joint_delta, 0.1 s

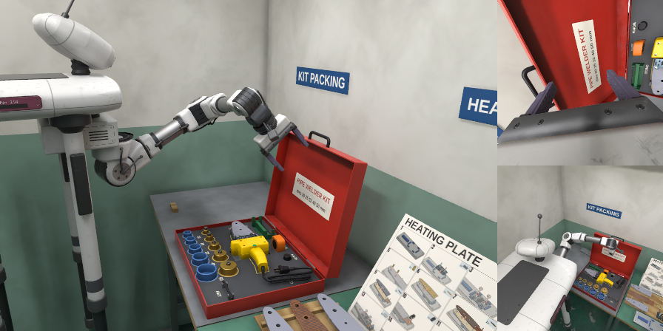R joints -10 114 73 102 104 96 8, 689 -357 354, 65 -12 -75, -74 14 -66, 95. Torso joints 583. Base. Camera -6 -1250 676, 49 82 -30, 86 -51 1

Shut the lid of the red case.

R516500468412514519581500 B500500500
